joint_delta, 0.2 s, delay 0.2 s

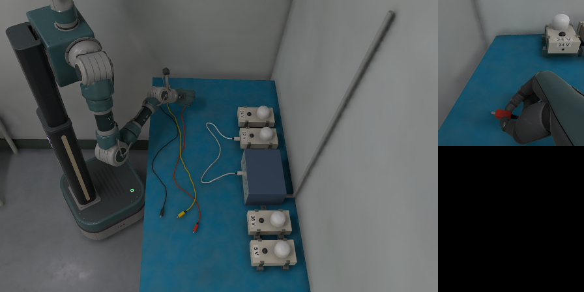R joints -10 21 -23 114 -14 -48 92, 480 -83 814, 43 53 -73, 78 -62 2, 1, tips 16 35 123, 16 57 124, 7 44 64, -10 41 57, -22 41 51. Torso joints 749. Base. Camera -192 -1138 2224, 37 43 -82, 83 -55 9

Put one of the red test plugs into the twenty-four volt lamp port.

R490418547524369396584499t504527488i505474487m500500499r499501499l500500500 B500500500
